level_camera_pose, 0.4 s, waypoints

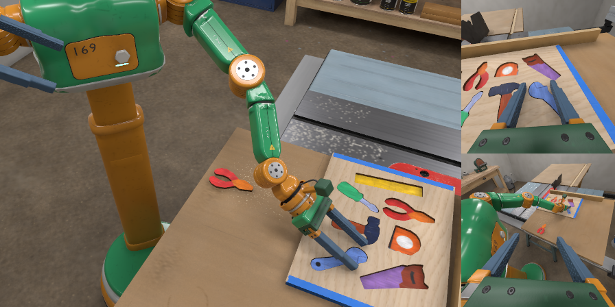R -288 388 589, 80 56 20, 7 24 -97, 80. L 246 722 451, 74 52 -43, -50 -1 -87, 50. Camera 768, 0 71 71, 100 0 0
R428597397580556520507524403080 L562681363574552457450499413050

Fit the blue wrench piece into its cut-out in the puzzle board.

L560672364574552457450499413080
